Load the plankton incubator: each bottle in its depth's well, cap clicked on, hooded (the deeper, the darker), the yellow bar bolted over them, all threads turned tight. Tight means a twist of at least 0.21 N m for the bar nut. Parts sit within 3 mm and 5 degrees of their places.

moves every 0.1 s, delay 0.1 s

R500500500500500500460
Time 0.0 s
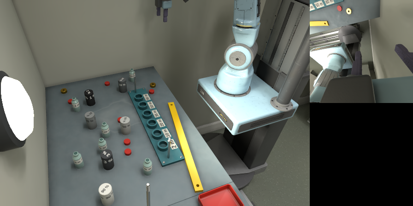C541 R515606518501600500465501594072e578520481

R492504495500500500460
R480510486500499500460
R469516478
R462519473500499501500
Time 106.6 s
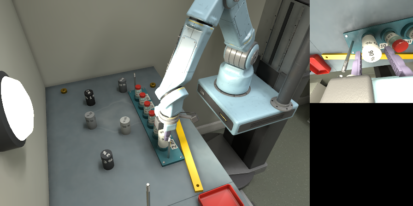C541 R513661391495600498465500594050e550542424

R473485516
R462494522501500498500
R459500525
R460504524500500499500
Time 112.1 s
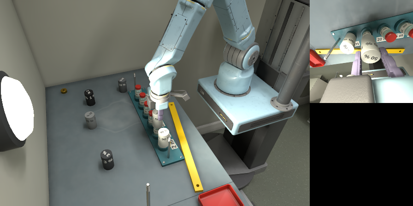C541 R508656406501600500465500594039e546538435

R500524500499500501500
R500518500
R500512500
hold
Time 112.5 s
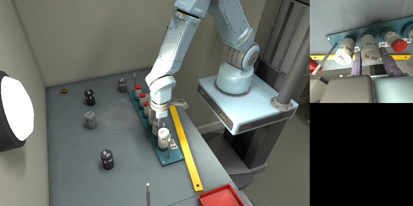C541 R508664406500600499465501594039e542542432

hold
hold
R500501500500500500511
hold
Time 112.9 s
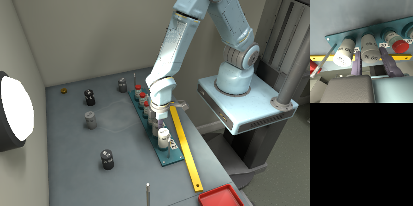C541 R508664406500600499465501594042e542543432

hold
hold
R500499500
R500497499
R498489499
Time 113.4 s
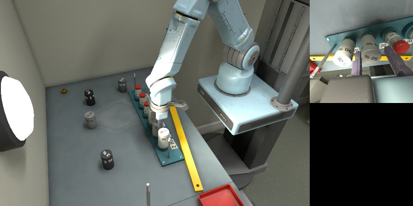C541 R508664406500600499465501594050e542542432

R494478500
R482476504
R466484508
R454493510
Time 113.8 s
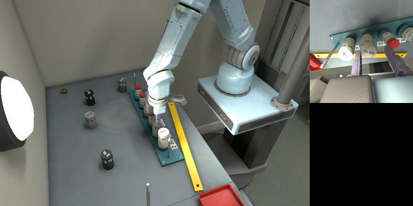C541 R503656406500600499465501594050e542540436

R450499511
R450503511501500500500
R450504511
R450504511
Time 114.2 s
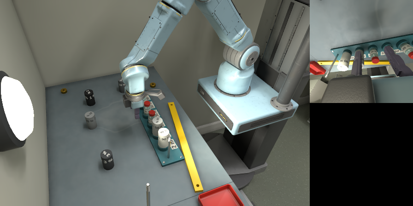C541 R481656411500600500465500594050e531548439

R451504512
R451504511
R451504511
R450505511
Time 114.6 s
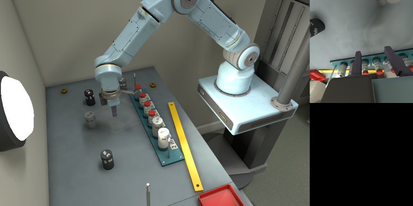C541 R460657416500600500465500594050e519559442

R452506511
R460509509
R474512505
R486511503
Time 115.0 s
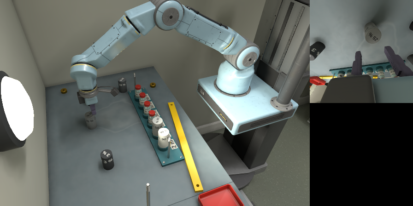C541 R441661420500600500465500594050e509572443

hold
hold
hold
hold
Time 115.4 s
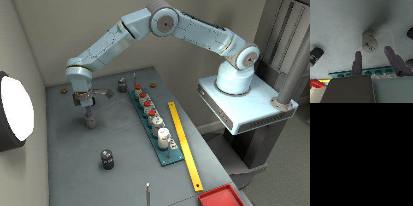C541 R439663421500600500465500594050e508573444

R500506499
R500512499
R500517499
R500516500
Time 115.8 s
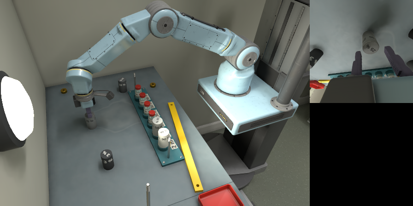C541 R439666420500600500465500594050e507576443

R500515501
R499511502
hold
R500502501
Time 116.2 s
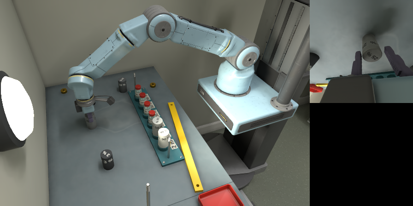C541 R439672421500600500465500594050e505578443

hold
R500500500
R500499500500500500486
R500500500
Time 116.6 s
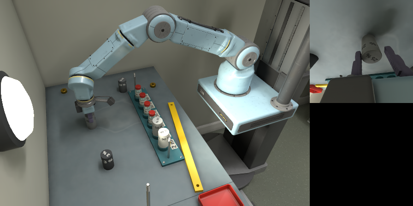C541 R439672421500600500465500594050e505578443

hold
hold
R501498500500500500495
R508488500
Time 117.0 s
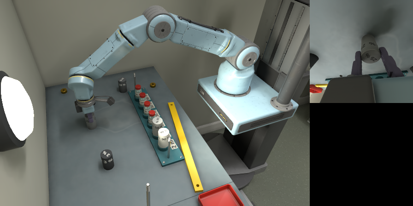C541 R439672421500600500465500594039e506578443

R518477499
R533472499
R545474499
R551476500
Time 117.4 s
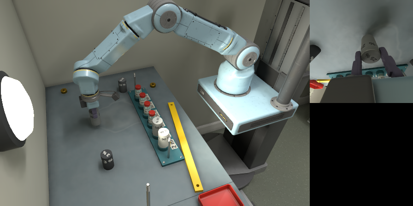C541 R449663421499600500465500594039e515562444

R552477500
R553478499
R552479499
R552480499
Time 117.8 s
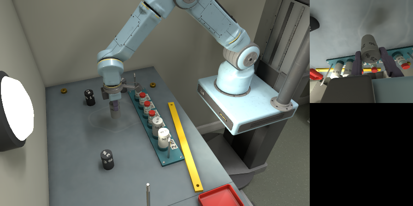C541 R471653420499600500465500594039e530545445

R553480500
R552482500
R550486499
R537496499
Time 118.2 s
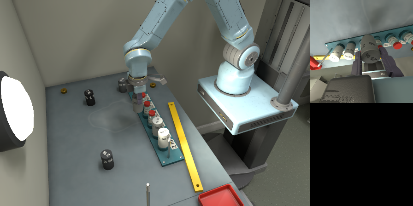C541 R494645420499600500465500594039e547534447

R523506499
R510508500
hold
hold
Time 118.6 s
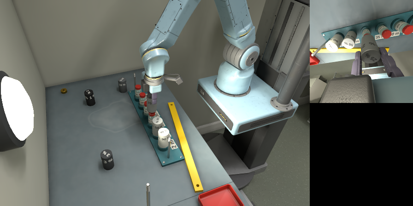C541 R503646420500600500465500594039e549532447

hold
hold
R500503500
R500507500499500500500
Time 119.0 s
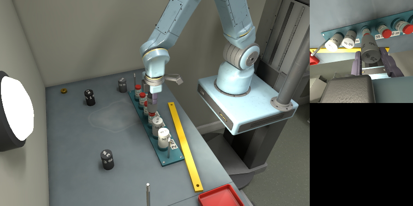C541 R503647420500600500465500594039e549533447

R499510500
R499513500
R500519499
R501525500
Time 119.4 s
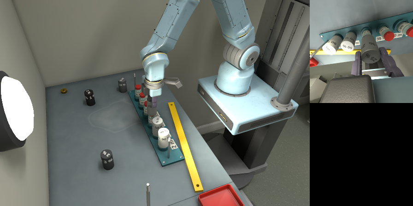C541 R503653420500600499465501594039e545535445

R500526500
R500524500
R500518500
R500512500500500501500
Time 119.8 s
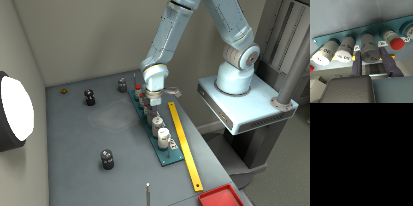C541 R503663420500600499465501594039e539540441

R500505500
hold
R500500500
hold
R500500500500500500511
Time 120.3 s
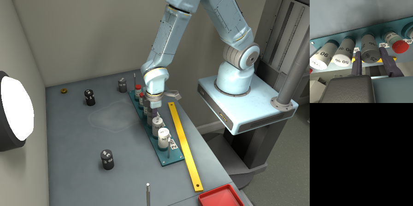C541 R503664420499600499465501594039e538541441

hold
hold
hold
hold
R500498499
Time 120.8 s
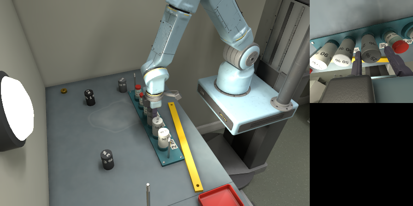C541 R503664420499600499465501594050e538541441

R500494499
R498484503
R495476510500499500500
R486479524
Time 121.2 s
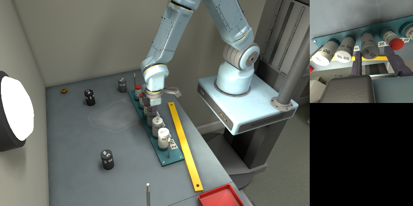C541 R502658422499600499465501594050e541538444

R478488538500498499500
R474497545500497499500
R474501546500497500500
R473503546501497500500
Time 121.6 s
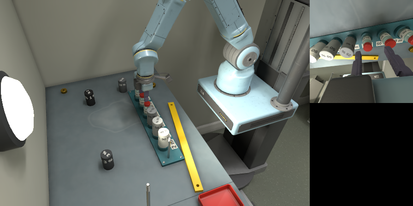C541 R491655439500600499461501592050e537537456

R474504545501497500500
R474504545
R474504546500498500500
R474504545501497500500
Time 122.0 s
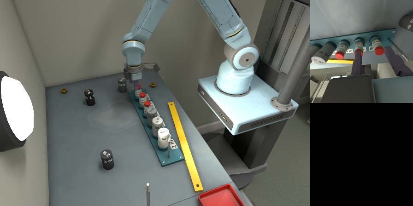C541 R480657459500600499458501591050e530541467

R474504546501497500500
R474505544500498500500
R476507542500498500500
R482511531501498500500
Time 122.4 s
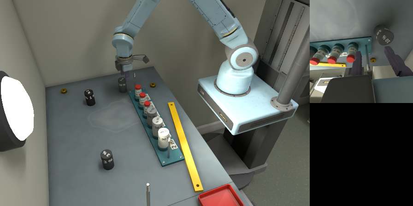C541 R469659478500600500454501589050e524547478

R489513518
R495509507
hold
hold
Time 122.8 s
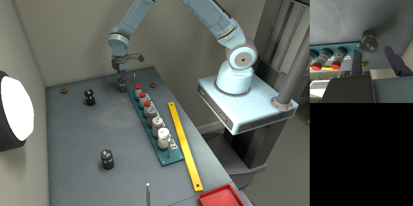C541 R466663483500600500453500588050e520550481

hold
R500505500
R500511500
R500516500
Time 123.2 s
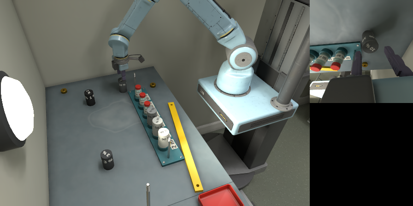C541 R466665483500600500453500588050e519551481

R500517500
R500515501
R499510502
R499505501
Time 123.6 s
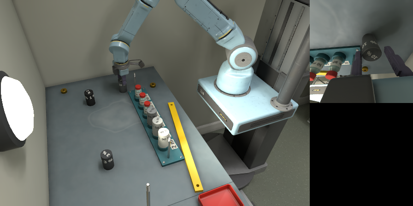C541 R466671483500600500453500588050e516555481

hold
R500500500
hold
R500500500500500500486
R500500500
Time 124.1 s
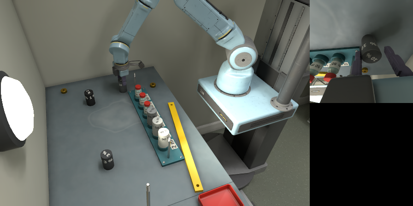C541 R466672483500600500453500589050e516555481

hold
hold
R500497500
R500485500500500500495
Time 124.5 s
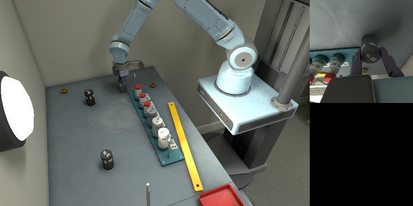C541 R466672483500600500453500588039e516555482

R501471500
R502459498
R503452496
R505450492
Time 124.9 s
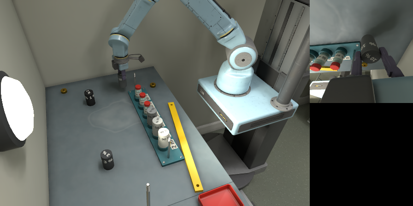C541 R466658483500600500454500589039e525546480

R508451488500501500500
R512458480
R518466472500502500500
R523483465500503500500
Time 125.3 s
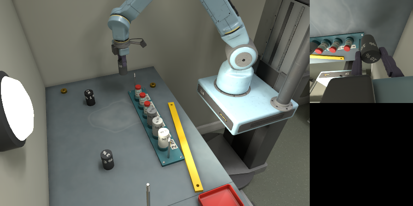C541 R471638476500600500455499589039e537536475

R526497460499503500500
R526506458499503499500
R526508458500503499500
R527509457500503500500
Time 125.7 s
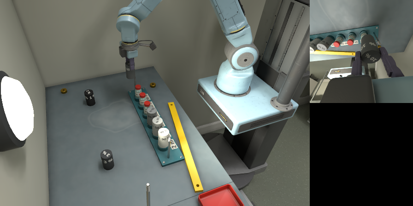C541 R482637459500600500459500591039e544532467

R527510458500503500500
R526510459500503500500
R525511461500503500500
R518513472
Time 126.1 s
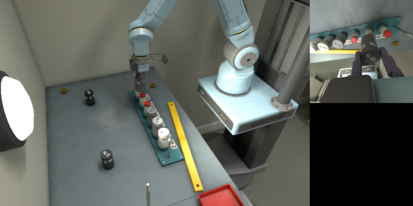C541 R493641441500600501463499593039e547531458

R510514485499501500500
R504510494
hold
hold
